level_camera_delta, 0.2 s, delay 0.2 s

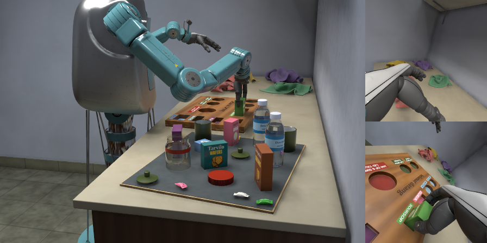R 227 405 1658, -1 100 0, 34 1 94, 43, tips 16 17 125, 24 75 125, 6 75 125. L 149 237 2097, 72 57 -39, -48 0 -88, 96, tips 15 12 123, 21 -106 124, 4 -106 125. Base. Camera 484, -1 28 96, 100 2 0

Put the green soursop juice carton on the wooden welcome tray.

R500500500500500500509t500495500i500506500m500505500 L500500500
